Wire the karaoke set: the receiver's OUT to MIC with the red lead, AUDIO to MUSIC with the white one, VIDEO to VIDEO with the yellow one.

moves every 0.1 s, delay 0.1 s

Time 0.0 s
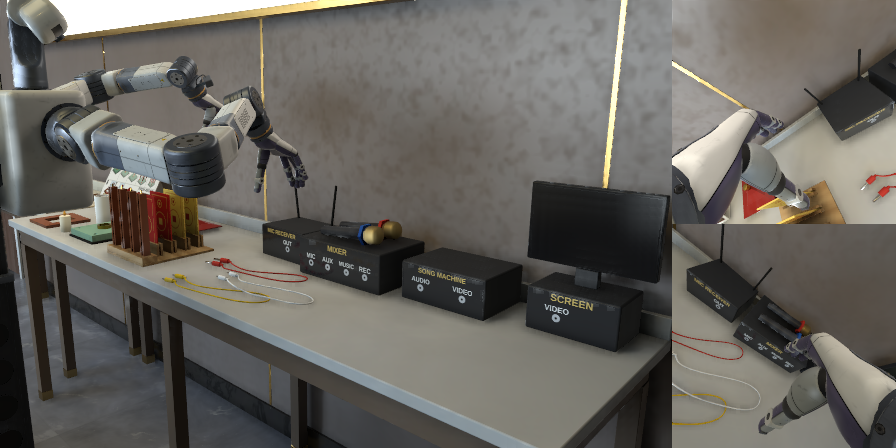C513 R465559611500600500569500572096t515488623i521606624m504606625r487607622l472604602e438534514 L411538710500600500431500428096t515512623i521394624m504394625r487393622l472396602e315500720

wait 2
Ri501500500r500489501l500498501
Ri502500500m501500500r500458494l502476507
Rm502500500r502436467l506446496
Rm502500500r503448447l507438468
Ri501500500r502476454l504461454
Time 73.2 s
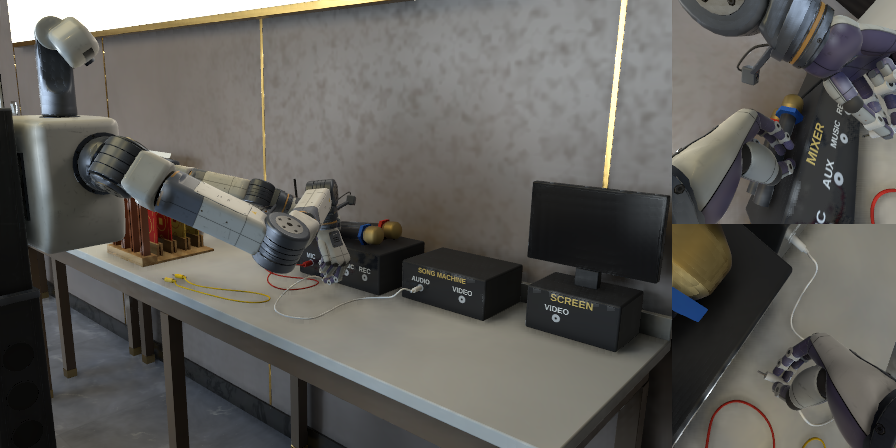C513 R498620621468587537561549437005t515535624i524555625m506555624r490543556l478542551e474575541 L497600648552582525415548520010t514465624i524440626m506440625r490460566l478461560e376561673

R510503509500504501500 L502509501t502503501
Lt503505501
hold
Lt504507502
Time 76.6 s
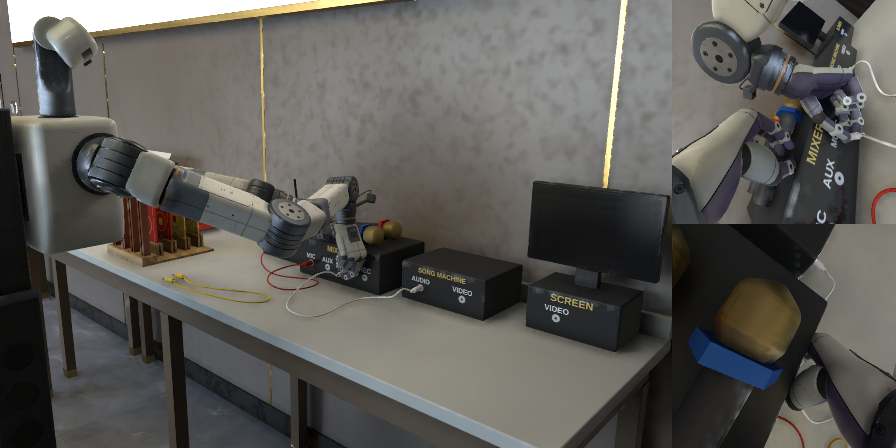C513 R507619630468587537556549433005t513536623i523555626m506557625r490542559l479541554e474572554 L497599648552581526415548521011t515466624i524440626m506440625r490460566l478461560e376561673

R499502501t502504499
R499501499
R499501499
Lt511517502
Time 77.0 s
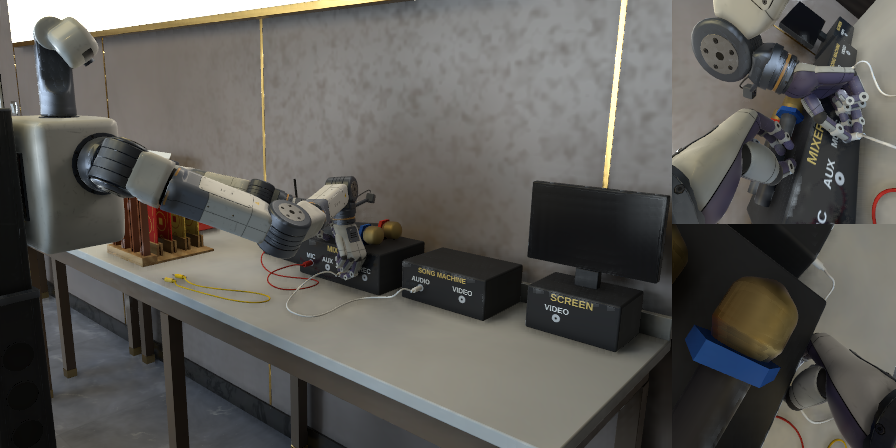C513 R507619629468587537556549434004t514536623i523555626m506556625r490541560l478540555e474573553 L497599648552581526415548521011t515466624i524440626m506440625r490460566l478461560e376561673

R499502500
Lt510517502
Rt499505499i500497499
Rt499503499i500498499m500498499 L500510500
R500501501t500501500i500499500m500499500 L500507500
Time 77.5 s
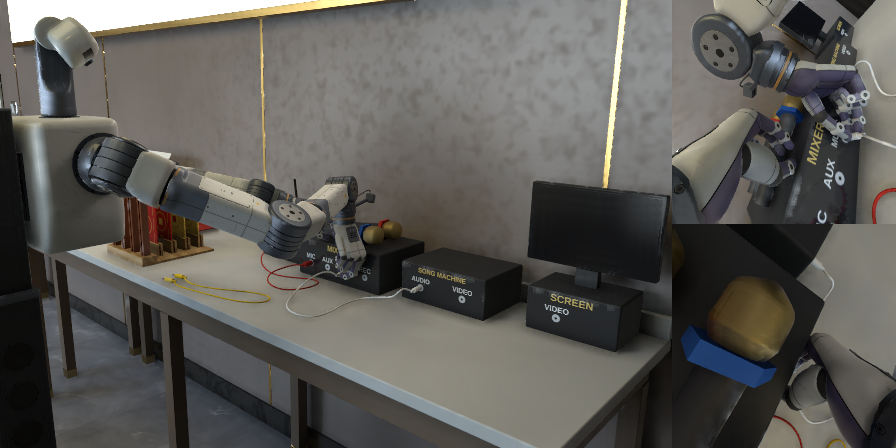C513 R507619629468587537556549434004t515536623i524554625m506555625r490541560l478540555e474573553 L497599649552581526415548521011t515466624i524440626m506440625r490460566l478461560e376561673

R501500500t500499500i500502500m500501500 L500503500
R502497499t500496500i500504500m500504500 L500497499
R502493496500499500500t500494500i500507500m500507500 L499491499t508516502
R499485491500496498500t500494500i500508500m500508500r500500502l500500502 L497485500t505513502
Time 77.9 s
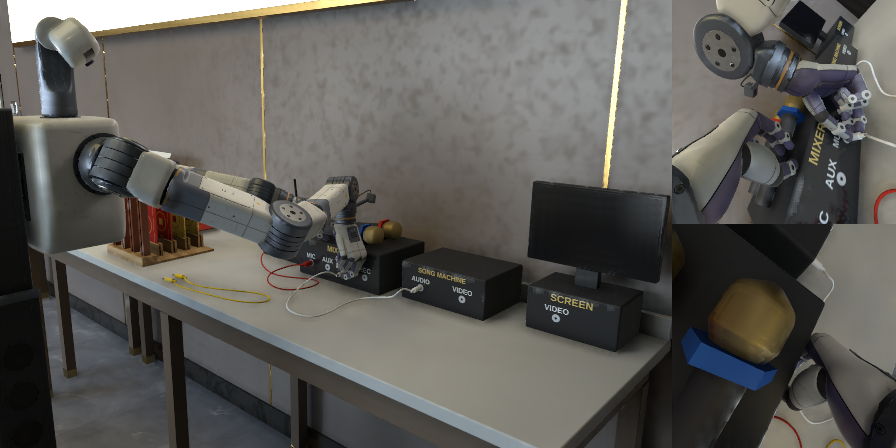C513 R507618629467587537556550434008t515534624i524557625m506558625r490541560l478540555e474572552 L497598649552582525415548520017t520472625i524440626m506440625r490460566l478461560e376559674

R494479486501491497500t500497500i500506500l501499503 L495481501t502506501e496485508
R486475484501483495500t500499501r500500503l501498503 L494477502499500500500t494492500e497480509
R477476485501477493500l500499503 L494476502t492486498e498479508
R467481491501474491500r500500502l500500502 L494476502499500501500t492487498e497483507
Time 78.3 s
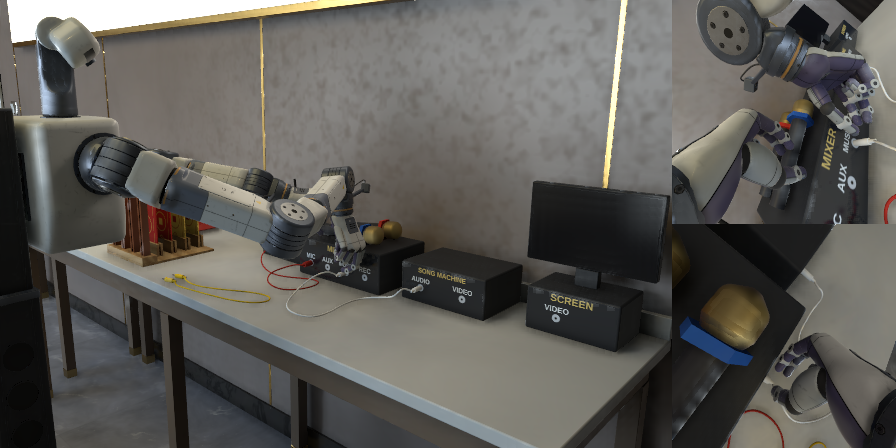C513 R503610623466588532569547445020t515529624i524564625m506564625r490541563l479539558e476570542 L495590649552582525415548520023t521478627i524440626m506440625r490460566l478461560e374552677

R459488499501475492500r500500502 L494475502t496492498e496483507
R452496508501477493500 L494476502e497483506
R449500515501479494500r500499501 L495476502
R447503518501480494500 L495477502
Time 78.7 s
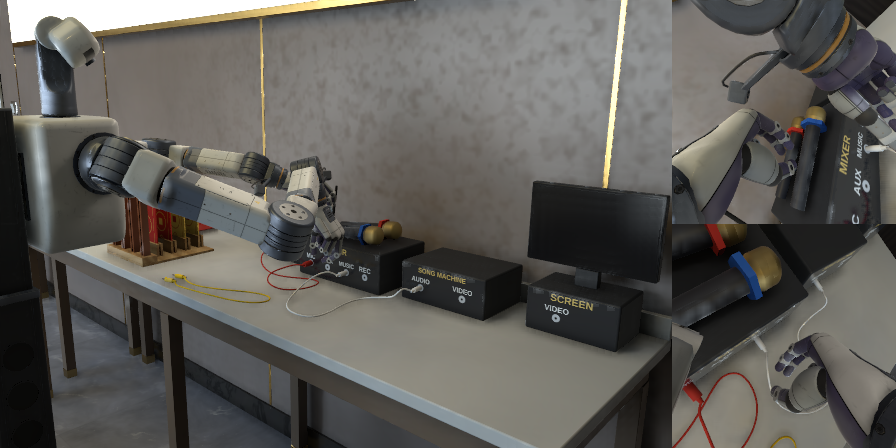C513 R486606623468592522589538474020t515529625i524564625m506565625r490541565l479539559e476571539 L493580650551582524414547520012t515467624i524440626m506440625r490460566l478461560e373545680

R447503518501481494500r500499501e497506515 L495477503499500501500
R446504517501481494500e497506518 L496476504
R446503518501480494500e496507521 L497475504
R446503518501480494500e494509525 L499476505500500501500
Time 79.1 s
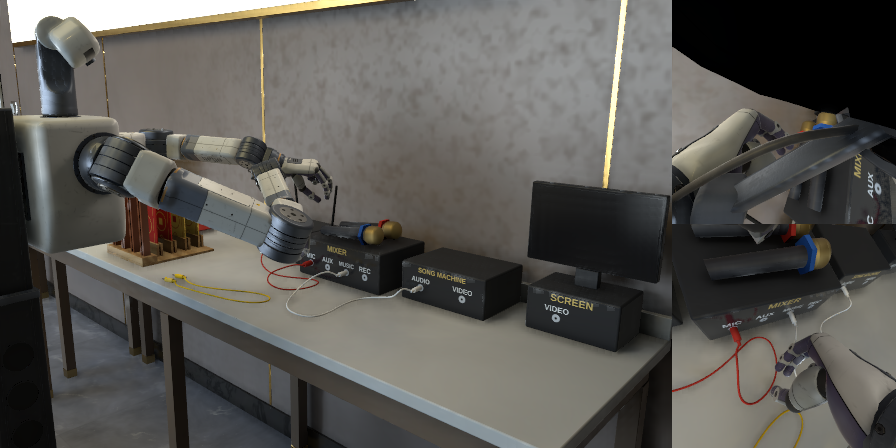C513 R464607630471595515596529499020t515529625i524564625m506565625r490540566l479539559e474574546 L491570651551583523414547519012t515467624i524440626m506440625r490460566l478461560e371538681

R446502518501480494500e492508528 L501475506499500501500
R447503517501481494500e491507530 L502477508499500501500
R446503517501481494500e489507533 L503477508498500501500
R445503517501481494500e487506536 L505478509
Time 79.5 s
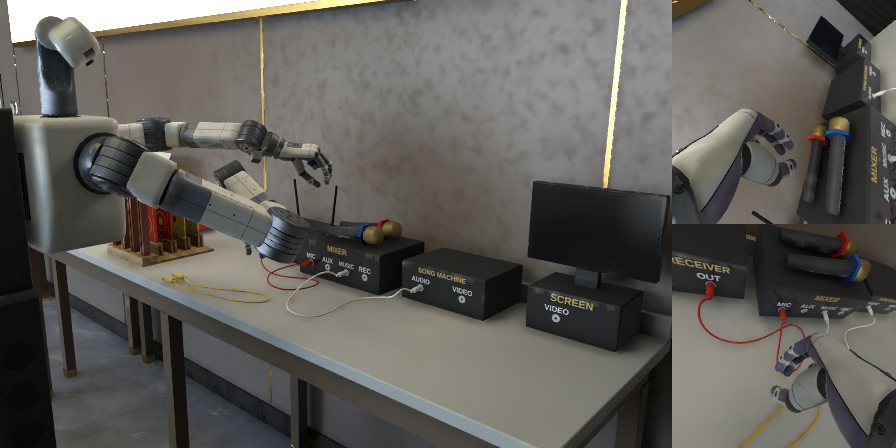C513 R442608637477597509594520527020t515529625i524564625m506565625r490540566l479539559e471577559 L491560653549584522413546519012t515467624i524440626m506440625r490460566l478461560e371531681

R446503517501481494500e485505536 L506478510499500501500
R446503517501480494500e483504537 L507478511499500502500
R446504517501480494500e482503537 L507478510
R448506515501479494500e481502534 L507479510498500501500
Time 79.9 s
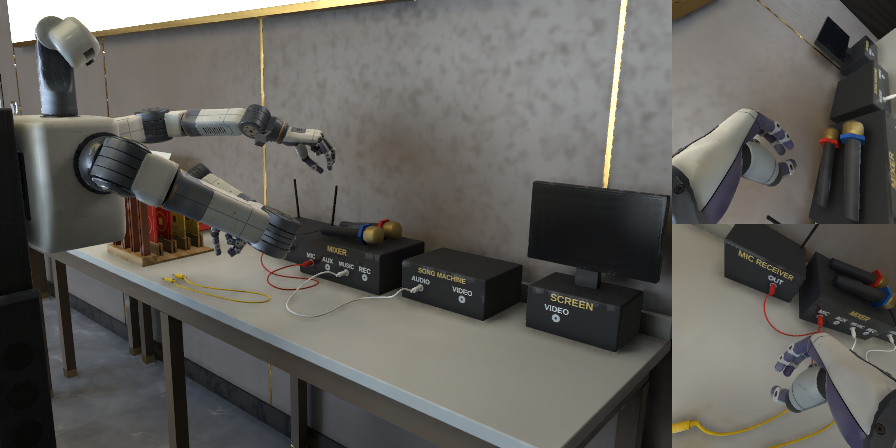C513 R420609644484599505585511552020t515529625i524564625m506565625r490540566l479539559e464578574 L494551658547586521412544518012t515467624i524440626m506440625r490460566l478461560e372524679

R452509514501479494500e482501530 L507479510
R460514510501482494500e484502522 L507480510499500501500
R469518506501486496500 L507483508499501501500
R476521502501488497500 L506486507
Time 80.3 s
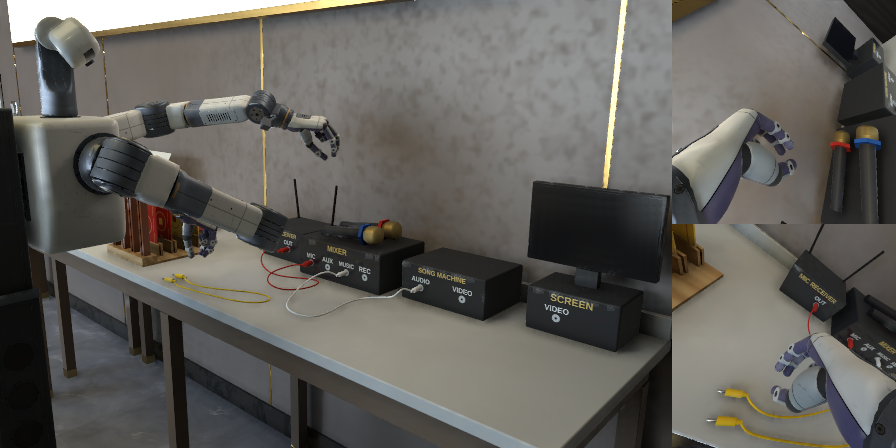C513 R404613649491600502570505571020t515529625i524564625m506565625r490540566l479539559e458579583 L496544661547586519412544517012t515467624i524440626m506440625r490460566l478461560e373522677

R483521500501490497500 L504491505
R491512499501494498500 L502495503
R496505500
L500500500
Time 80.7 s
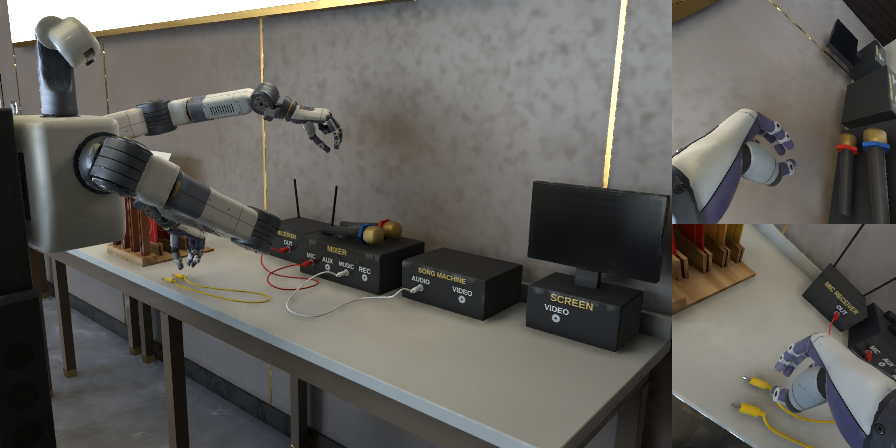C513 R396620649495600503559501581020t515529625i524564625m506565625r490540566l479539559e455581585 L498539663546587518412543518012t515467624i524440626m506440625r490460566l478461560e375521676

hold
hold
hold
hold
R499498499
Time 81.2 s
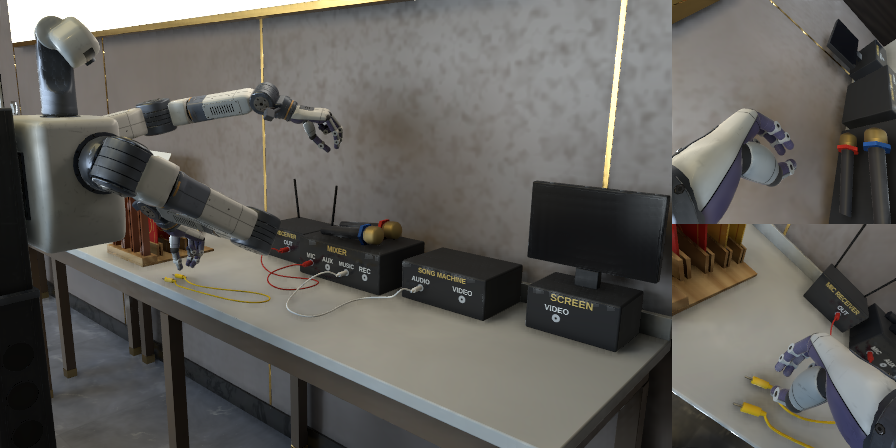C513 R396621649495600503559501581020t515529625i524564625m506565625r490540566l479539559e455581585 L498540663546587518412544518012t515467624i524440626m506440625r490460566l478461560e375521676

hold
hold
hold
R495505500500494500500
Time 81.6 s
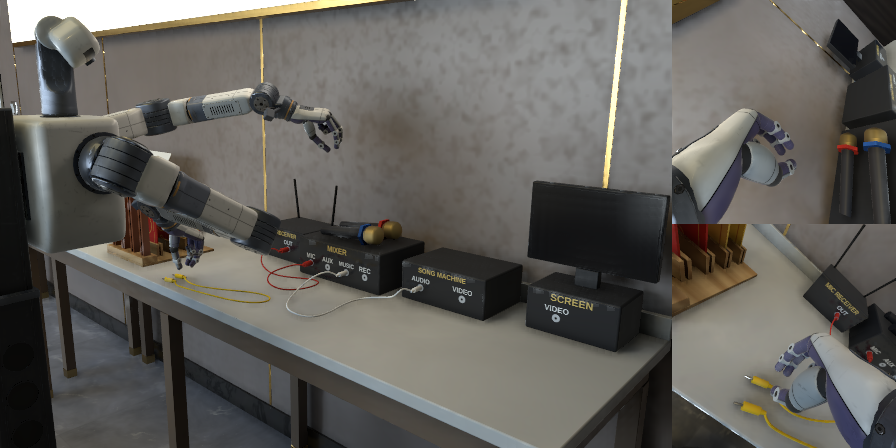C513 R396620649495600503559501580020t515529625i524564625m506565625r490540566l479539559e455581585 L498540663546587518412544518012t515467624i524440626m506440625r490460566l478461560e375521676

R492511500500490500500
R493516500500492500500
R497518500e500503497
R499515501
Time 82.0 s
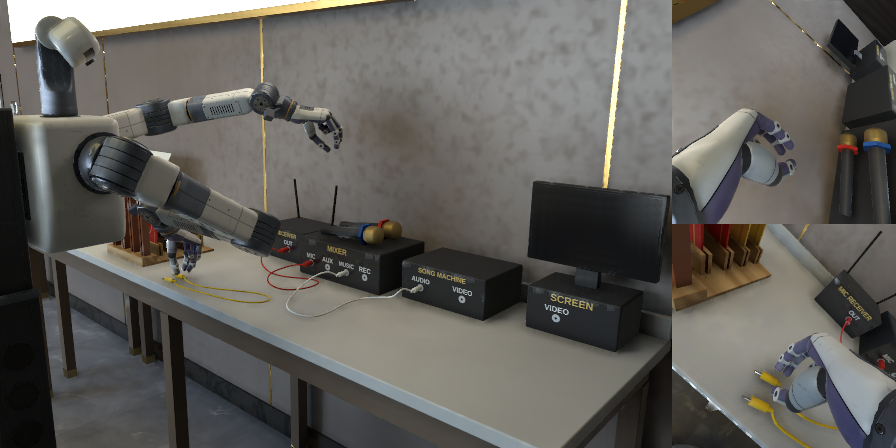C513 R393626649494600502551501586020t515529625i524564625m506565625r490540566l479539559e455582584 L498540663546587518412544518012t515467624i524440626m506440625r490460566l478461560e375521676

R500512501
R500506500
R500503499m500500501
hold
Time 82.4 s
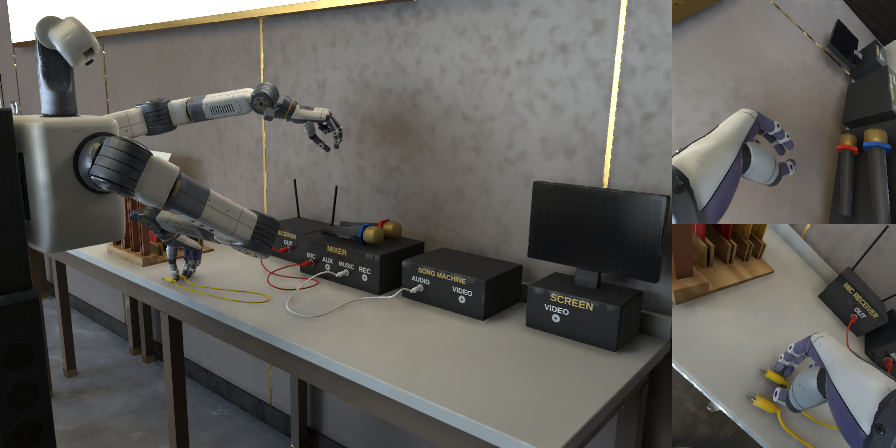C513 R393628649494600502551501586020t515529624i524564625m506564625r490540566l479539559e455583583 L498539663546587518412544518012t515467624i524440626m506440625r490460566l478461560e375520676

hold
Rt500506500i500495500m500496501
hold
Ri500495500m500496500
Rt500506500i500495500m500495500
Rt500505500i500495500m500495500
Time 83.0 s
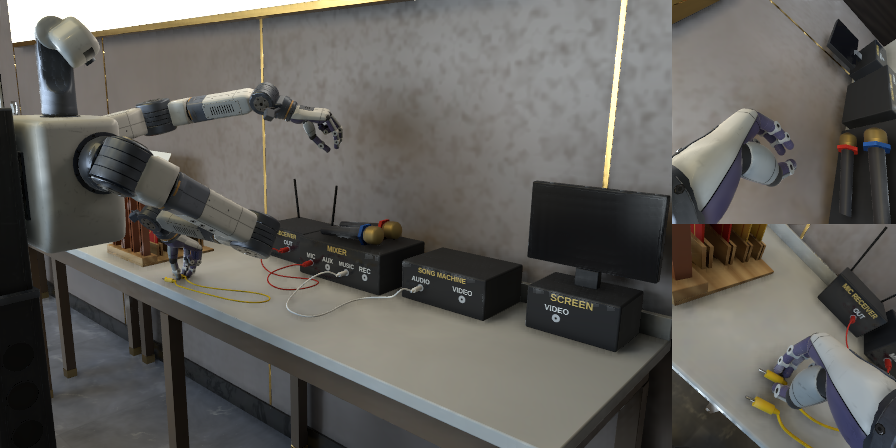C513 R393628650495600503551500586011t515535625i524559625m507562625r490540566l479539559e455583583 L498540663546587518412544518012t515467624i524440626m506440625r490460566l478461560e375521676

Rt500500499i500499500m500495501
Rt500499499i500500499m500495500
Rt501507498i499495498m500498499
Rt501514496i499493498m499497498r500500498l500500498
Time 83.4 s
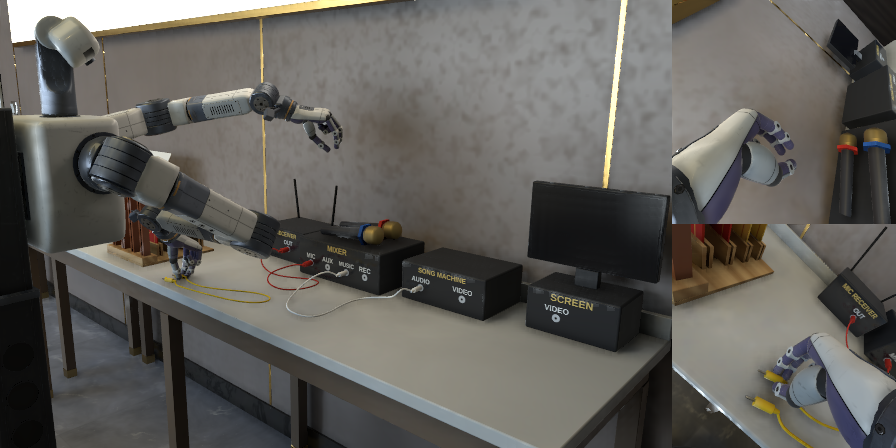C513 R393628650495600503551500586008t515534624i524558625m507557625r490540566l479539559e455583583 L498540663546587518412544518012t515467624i524440626m506440625r490460566l478461560e375521676

Rt502520494i498491497m499495497r500500497
Ri498491497l501500497
Ri498490497m500494497r500500497
Rr500500497l501501498
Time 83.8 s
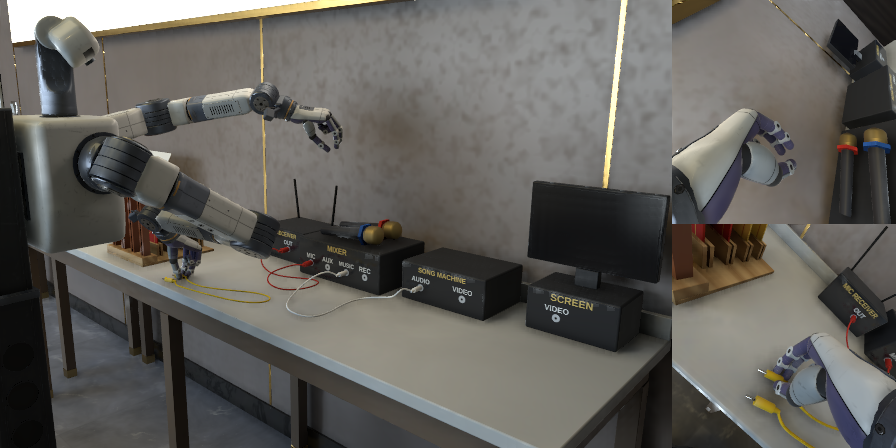C513 R393628649495600503551500586004t515538624i524558626m506558625r491540563l479539557e455583583 L498539663546587518412544518012t515467624i524440626m506440625r490460566l478461560e375521676

Rl500500498
Rr500500497l500500498
hold
R500501500r500500497l500501498
R500497500
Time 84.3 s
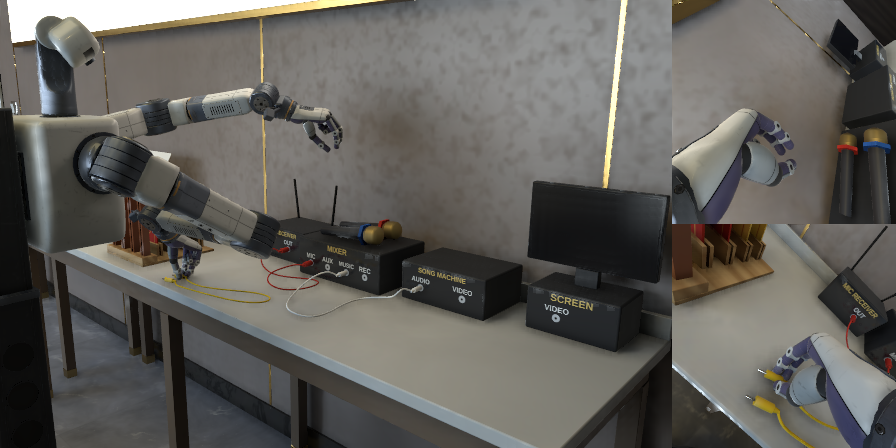C513 R393628649494600503551501586004t515538624i524558626m507557625r491540559l479540554e455583583 L498540663546587518412544518012t515467624i524440626m506440625r490460566l478461560e375521676

R502491499499502501500
R504484498500505502500r499501499l500501498
R508477495500510503500
R512473494499513504500
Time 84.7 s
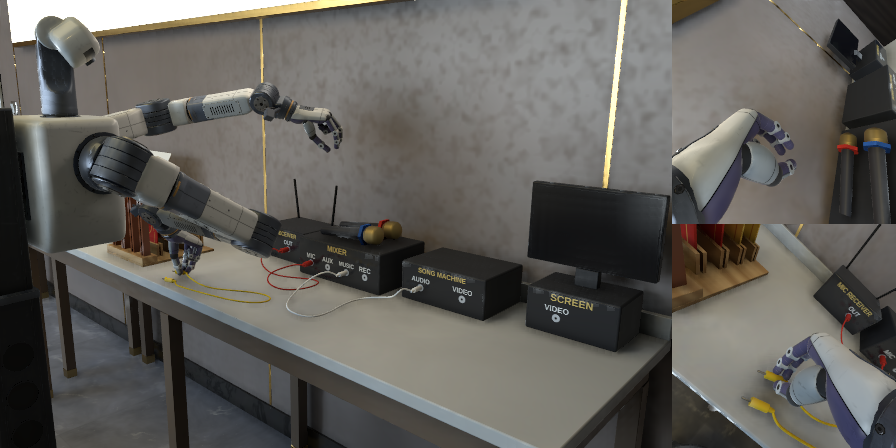C513 R395622648492600503557502582004t514538624i524557626m507558625r490541557l479541551e455582583 L498540663546587518412544518012t515467624i524440626m506440625r490460566l478461560e375521676

R514474493499515505500r500501499l500501499e504495499
R514478493499515505500
R514482493499515504500
R512485494499513504500r500502499e505494500
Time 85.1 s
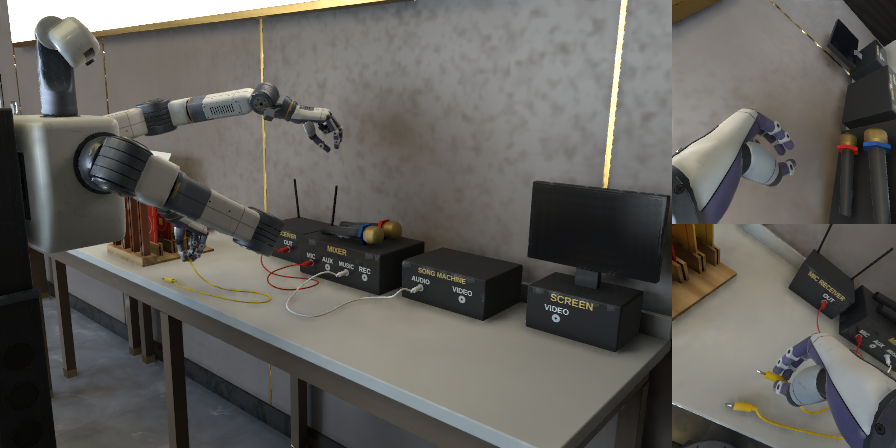C513 R400612646486599504573508568004t514538624i524557626m507558625r490541556l478542551e457581582 L498540663546587518412544518012t515467624i524440626m506440625r490460566l478461560e375521676

R508490497499508502500e505493501
R503496499e503496501
R500500500500501500500e500499501
hold
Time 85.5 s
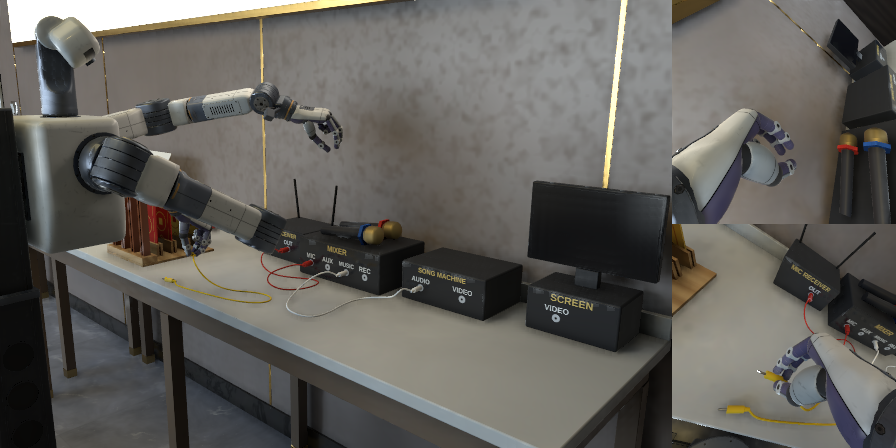C513 R402610645484599505578510562004t514538624i524557626m507558625r490543556l478542551e458579582 L498540663546587518412544518012t515467624i524440626m506440625r490460566l478461560e375521676

hold
hold
B500498500
B500494500
B500486500
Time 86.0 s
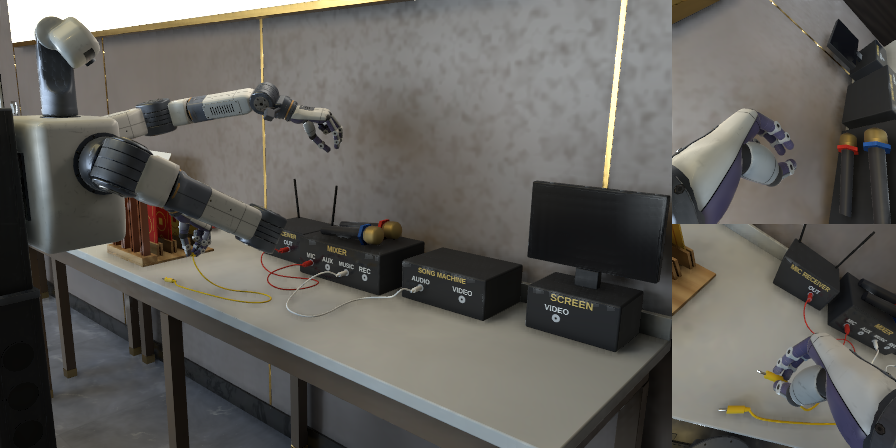C513 R403610644484599505578510562004t514538624i524557626m507558625r490543556l478542550e459579582 L498539663546587518412544518012t515467624i524440626m506440625r490460566l478461560e375521675

B500478500
B500471500
L502501498500500501500 B500464500
L501500499 B500457500
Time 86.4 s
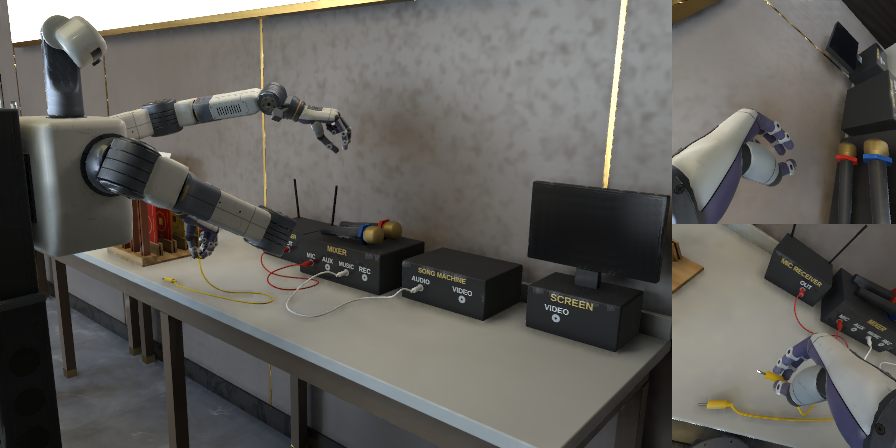C513 R411610636484599505578510562004t514538624i524557626m507558625r490543556l478542550e467579574 L507540655546587518412543518012t515467624i524440626m506440625r490460566l478461560e384521667

B500451500
B500446500
B499442500
B499437500
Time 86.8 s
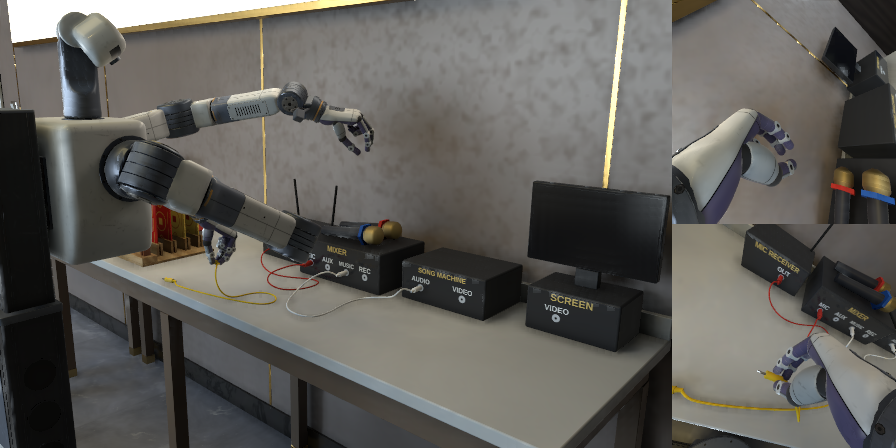C513 R427610621484599505578510562004t514538624i524557626m507558625r490543556l478542550e483579559 L523540640546587518411543517012t515467624i524440626m506440625r490460566l478461560e400521652

B500432500
B500430500
B500428500
B500426500
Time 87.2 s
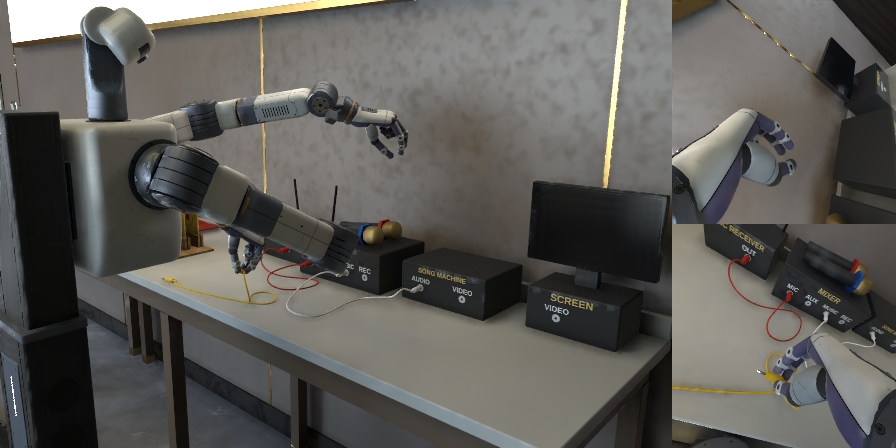C513 R448610601484599505578510562004t514538624i524557626m507558625r490543556l478542550e504579539 L544540619546587518411543518012t515467624i524440626m506440625r490460566l478461560e421521632

B499425500
B499425500
B500426500
B500428500
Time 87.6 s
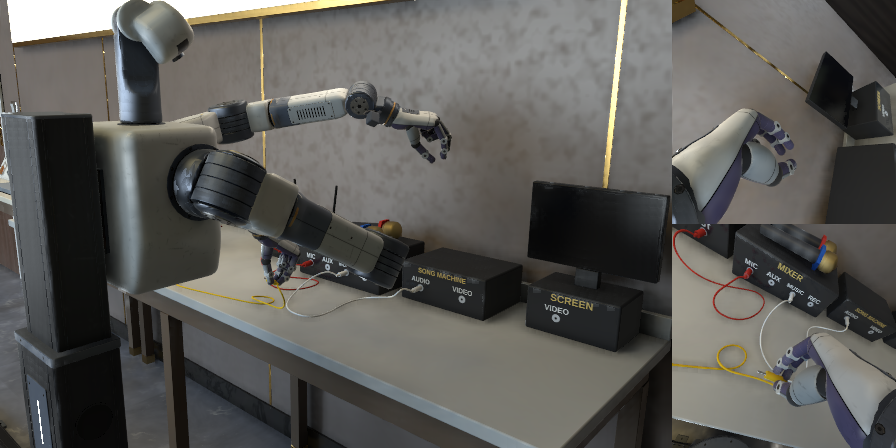C513 R471610579484599505578510562004t514538624i524557626m507558625r490543556l478542550e527579517 L567539597546587518411543518012t515467624i524440626m506440625r490460566l478461560e444521610

B499431500
B499433500
B500436500
B500440499
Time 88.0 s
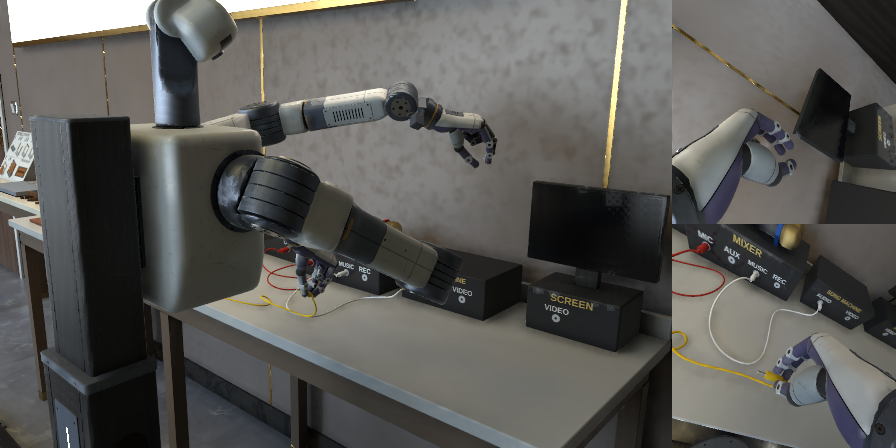C513 R491610559484599505578510562004t514538624i524557626m507558625r490543556l478542550e547579497 L587539578546587518411543518012t515467624i524440626m506440625r490460566l478461560e464521590

B500445499
B500451500
B500458500
B500464500
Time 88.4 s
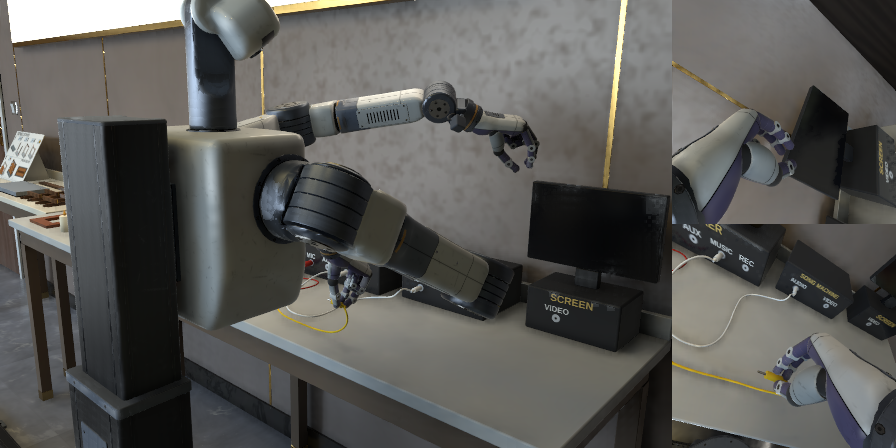C513 R507610544484599505578510562004t514538624i524557626m507558625r490543556l478542550e562579482 L603540563546587518411543518012t515467624i524440626m506440625r490460566l478461560e479521575

B500470500
B500477500
B500485500
B500493500
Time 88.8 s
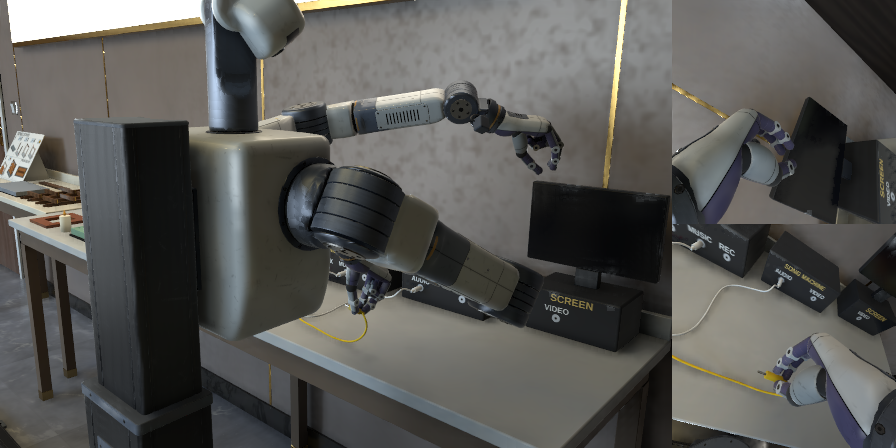C513 R514610538484599505578510562004t514538624i524557626m507558625r490543556l478542550e569579476 L610540556546587518411543518012t515467624i524440626m506440625r490460566l478461560e485521569

hold
hold
hold
hold
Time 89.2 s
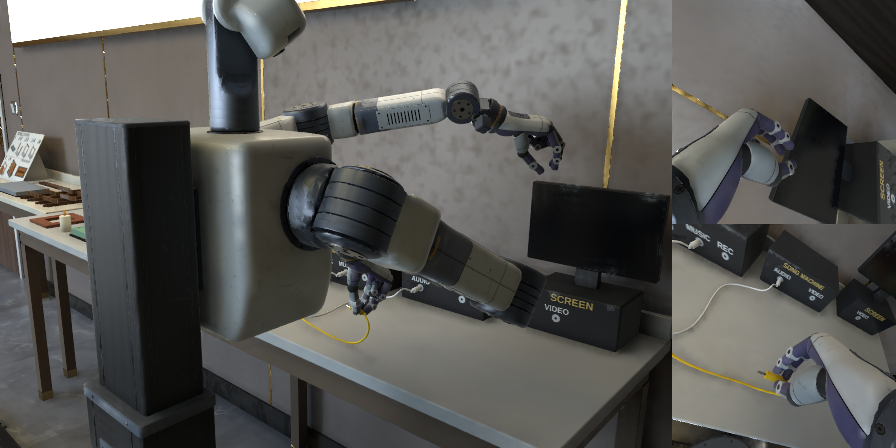C513 R514610538484599505578510562004t514538624i524557626m507558625r490543556l478542550e570579475 L609539556546587518411543518012t515467624i524440626m506440625r490460566l478461560e487521568

hold
hold
hold
R515502500500507502500e511491493 L500509502
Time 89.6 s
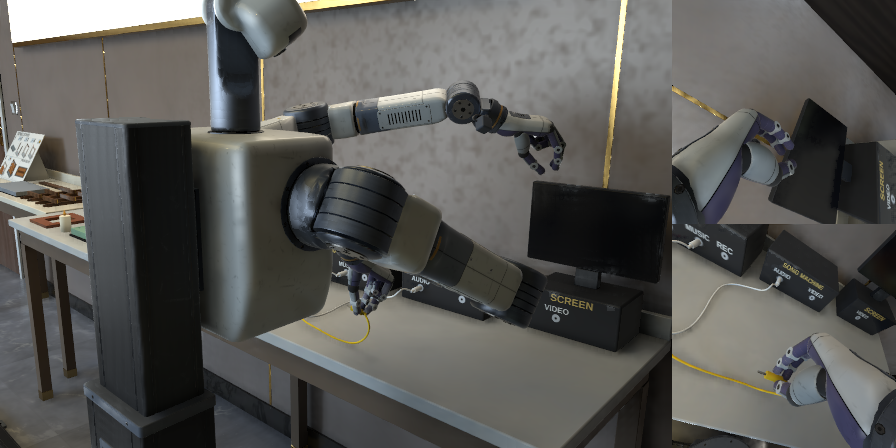C513 R514610537484599505578510562004t514538624i524557626m507558625r490543556l478542550e570579475 L610539556546587518411543518012t515467624i524440626m506440625r490460566l478461560e487521568

R531503499499513504500e518488484 L502518503
R542504498499518506500e518493477 L504527504
R542504498499518506500e514500475 L504530504
R542504498499519506500e512502475 L503531505
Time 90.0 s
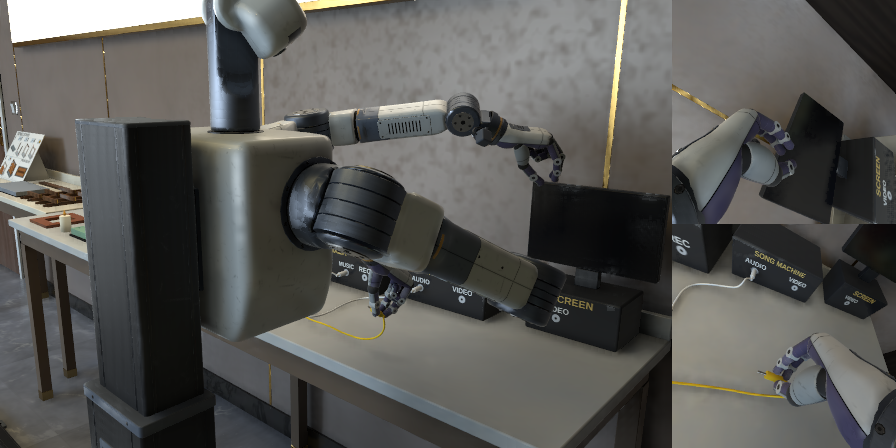C513 R528611537478597508589516543004t514538624i524557626m507558625r490543556l478542550e576577467 L611549557546587518411543518012t515467624i524440626m506440625r490460566l478461560e487525569

R542504498499519506500e511501476 L502532506
R543504498499519506500 L503532505
R543504498500519505500 L503532505
R543504498499519505500 L504532505
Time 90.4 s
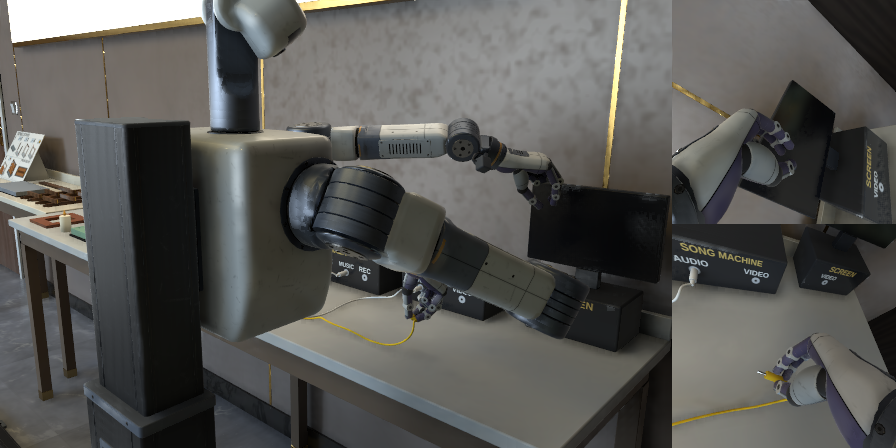C513 R546613536473595514595524518004t514538624i524557626m507558625r490543556l478542550e580577458 L612562559546587518411543518012t515467624i524440626m506440625r490460566l478461560e488532570

R543505498499519506500 L503531505
R543504498499519506500 L503531505
R542504498500519505500 L503531505500499500500e504515497
R543504498499519505500 L503532505e504515496
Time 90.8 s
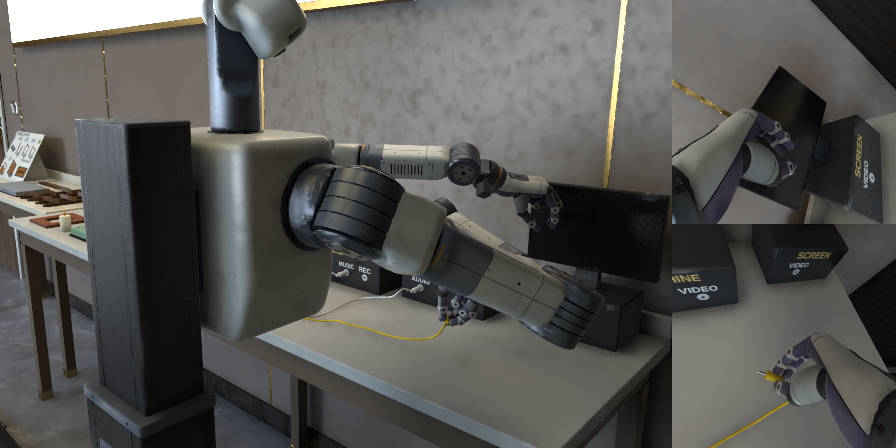C513 R561614536470593519595532495004t514538624i524557626m507558625r490543556l478542550e582577453 L613573561546587518411543518012t515467624i524440626m506440625r490460566l478461560e488538569

R543505498499519506500 L503531505e504515496
R542504497499519506500e504497494 L503532505
R542505497500520506500e504498496 L503533505
R542503499500519505500 L503528504
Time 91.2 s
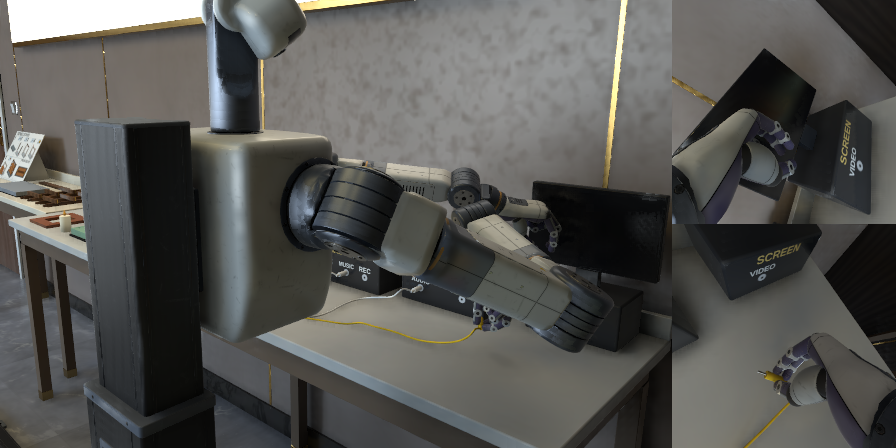C513 R578616535468591526587539470004t514538624i524557626m507558625r490543556l478542550e583577449 L614586563546587518411543517012t515467624i524440626m506440625r490460566l478461560e490545568

R542505498499519505500 L502526503
R541504498499519505500 L501521502
R539503500499518506500 L500520501
R534503503500516505500 L500517500e500515496
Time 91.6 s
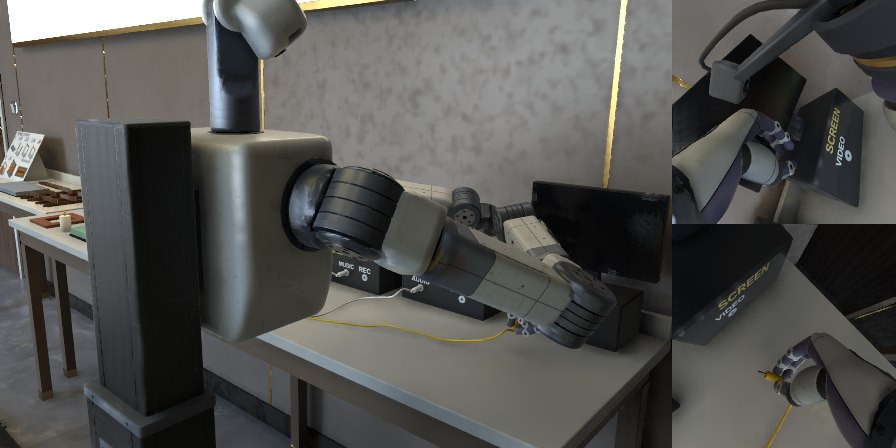C513 R597618535469588535570546445004t514538624i524557626m507558625r490543556l478542550e584575450 L615597564546587518411543517012t515467624i524440626m506440625r490460566l478461560e491552565

R529503505500513504500 L500515499e499514496
R524503509499511502500 L500511500e501512496
R520502513499508502500 L500509501e501507497
R518502515500506501500 L500508500
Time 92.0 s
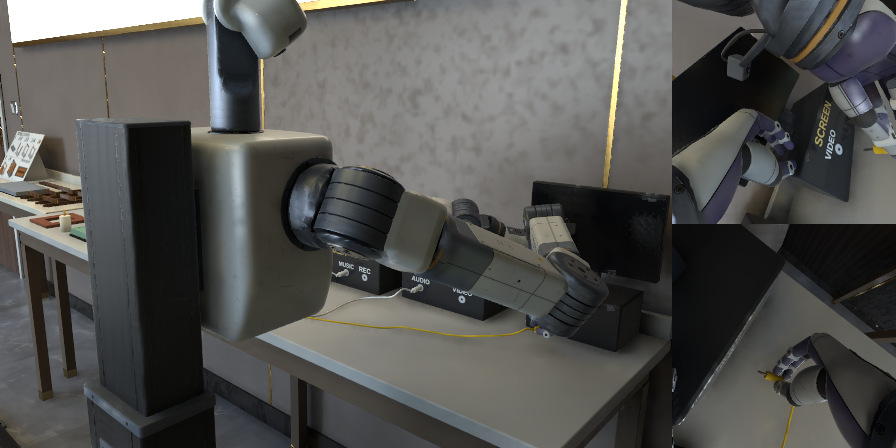C513 R608619539471587539558549435004t514538624i524557626m507558625r490543556l478542550e583572458 L615602564546587518411543517011t515466624i524440626m506440625r490460566l478461560e491556563

R515502514500505501500 L500510501
R510502510500504501500 L501510501
Lt501503501
Lt502504502
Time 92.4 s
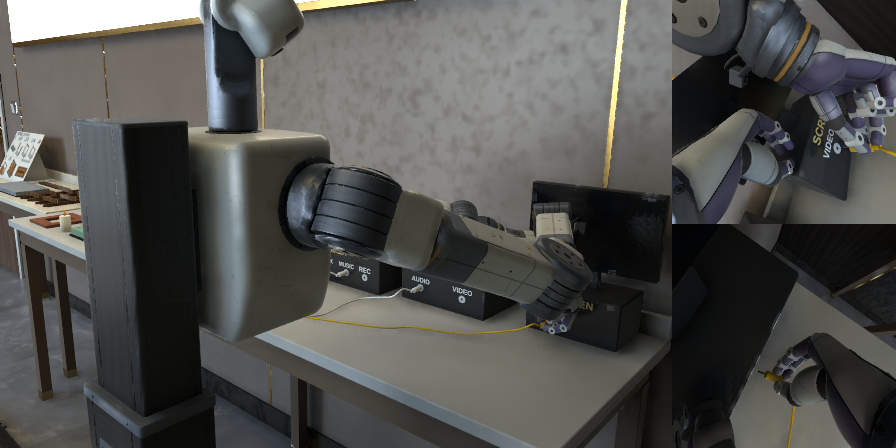C513 R612619542471587541553550432004t514538624i524557626m507558625r490543556l478542550e581570463 L614602564546587518412543517009t514464623i524440626m506440625r490460566l478461560e491557563

Lt502505502
hold
Lt503506502
hold
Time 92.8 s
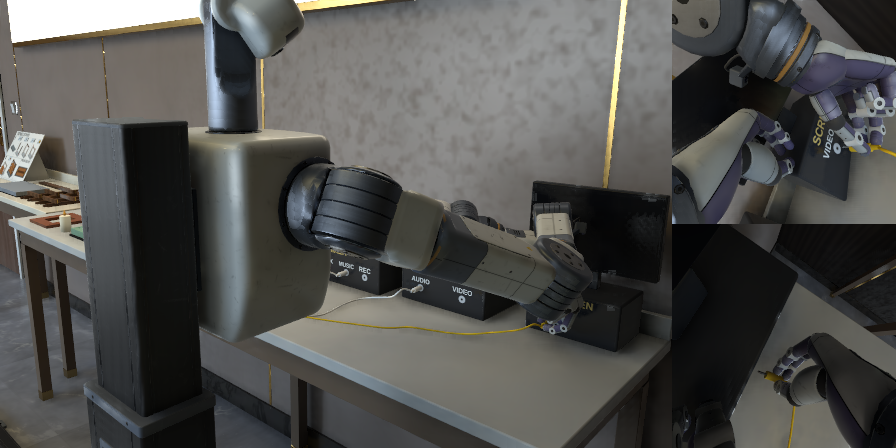C513 R612619542472587541553550432004t514538624i524557626m507558625r490543556l478542550e581570463 L615602564546587519411543517009t514464624i524440626m506440625r490460566l478461560e491557563

R504503502 Lt503507502
hold
R503503502 Lt504508502
hold
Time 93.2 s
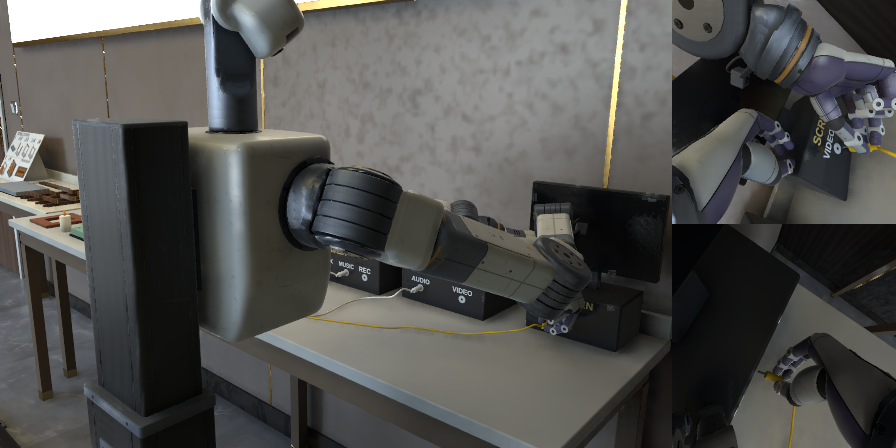C513 R612620543472587541553550432004t514538624i524557626m507558625r490543556l478542550e581570464 L615602564546587519412543517009t514464624i524440626m506440625r490460566l478461560e491557563

R502502501 Lt504509502
hold
Lt504510502
hold
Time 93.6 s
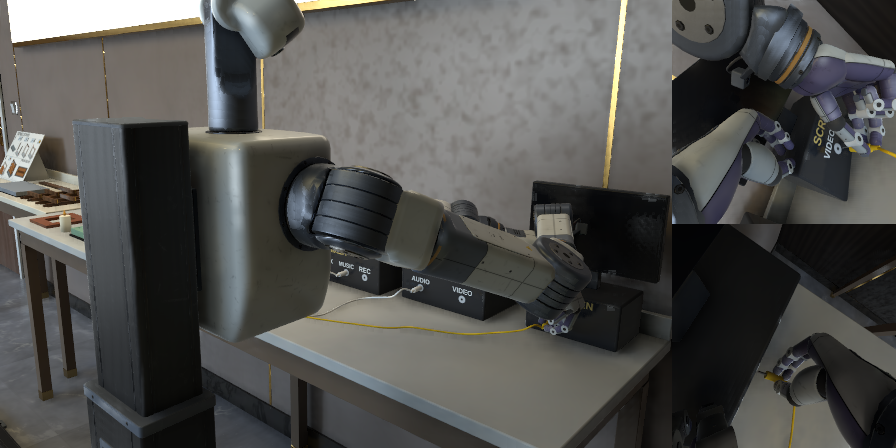C513 R612620543472587541553550432004t514538624i524557626m507558625r490543556l478542550e581570464 L615602564546587519412543517010t514465624i524440626m506440625r490460566l478461560e491557563

Lt504510503
hold
Lt505511503
hold
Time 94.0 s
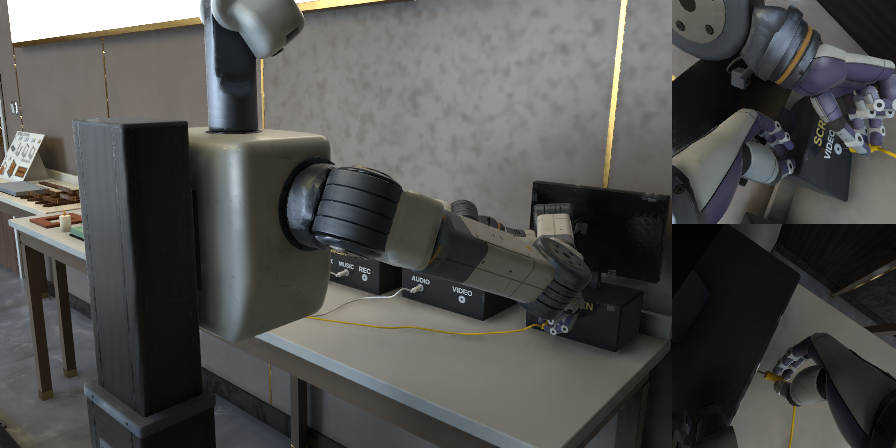C513 R612620543472587541554550432004t514538624i524557626m507558625r490543556l478542550e581570464 L615602564546587519412543517010t514465624i524440626m506440625r490460566l478461560e491557563

hold
hold
R503502502499500501500 Lt505512502
R504502503499500502500
R505501504498500502500
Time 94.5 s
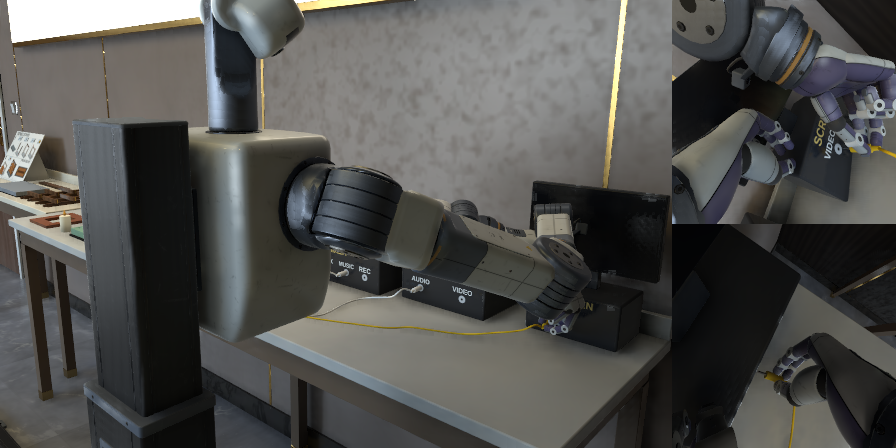C513 R613620543471587540553550431004t514538624i524557626m507558625r490543556l478542550e581570465 L615602564546587519412543517010t515465624i524440626m506440625r490460566l478461560e491557563

R505501504498500502500 Lt505512502
R505501504
R505502505 Lt505513502
R506502505
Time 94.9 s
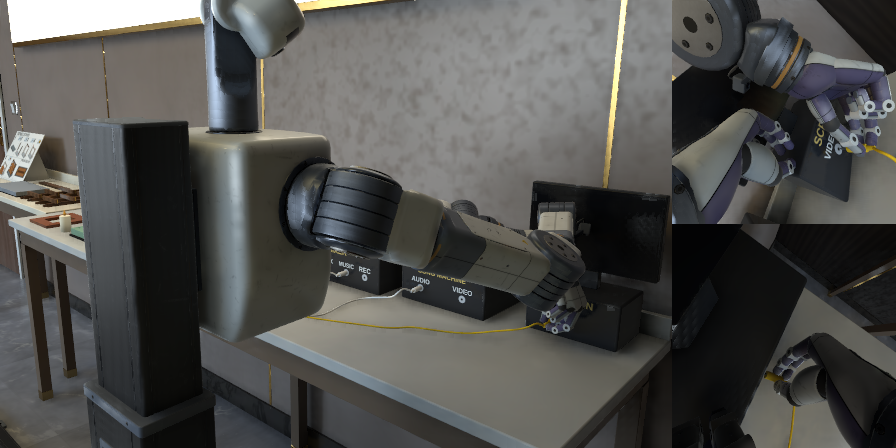C513 R614620544469587539552550431004t514538624i524557626m507558625r490543556l478542550e580568469 L615602564546587519412544517011t515466624i524440626m506440625r490460566l478461560e491557563

R506502505
R505501505
R505501507501501499500t502512496i498493497m499496498l500500501 Lt506513503
R505500508502501497500t503511496r500500501
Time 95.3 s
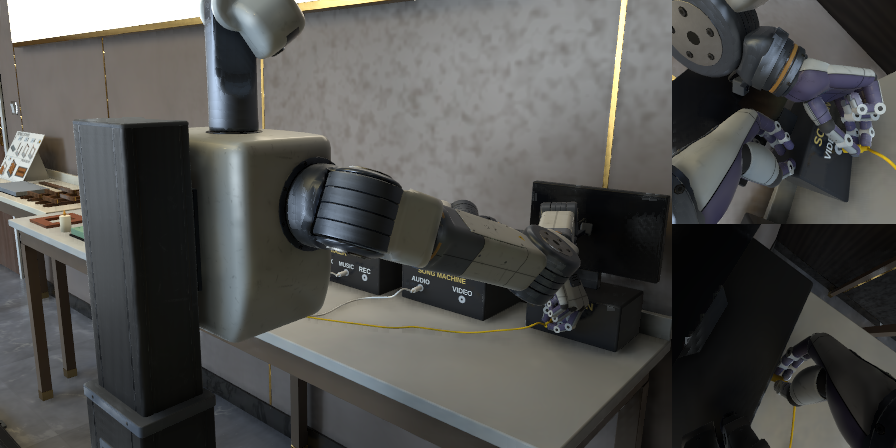C513 R615620546469587539552549430004t513539624i524557626m507558625r490543556l478542551e579567471 L615602564546587519412544517011t515466624i524440626m506440625r490460566l478461560e491557563

R505500509503502496500t503512496i498492497m499495498l501499501
R505500508503502497500
R507500510503502498500 Lt506514503
R508501511502501498500
